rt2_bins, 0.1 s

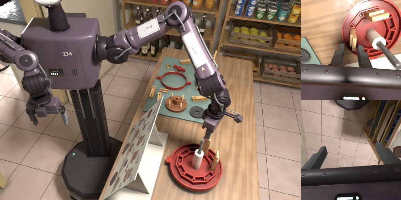R 322 -35 1097, 0 0 -100, 0 100 0, 110. L 338 621 1035, 0 0 -100, 81 -59 0, 29. Base. Camera 979 338 1856, -72 3 -70, 2 100 2

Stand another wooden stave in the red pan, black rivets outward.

0 128 128 128 128 128 128 0 115 136 132 128 128 118 188 128 128 128
